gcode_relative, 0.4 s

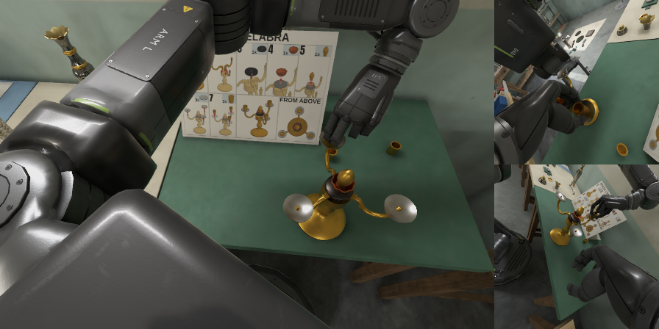R 353 -258 222, 0 0 -100, 21 98 0, 34, tips 14 23 124, 24 71 125, 7 71 125, -10 40 66, -21 39 59. L 429 76 213, 0 0 -100, 100 -7 0, 17, tips 17 -32 124, 23 -67 125, 6 -61 125, -10 -43 56, -22 -41 51. Base. Head 35 57. Camera 69 37 608, 41 32 -85, 58 -82 -3

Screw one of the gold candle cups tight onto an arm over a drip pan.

T2 G91 G1 X-0.5 Y-1.4 Z-0.1 A-0.2 B0.1 C-11.2 S0.0
T2 M100 (thumb) -1.0 0.1 -0.1
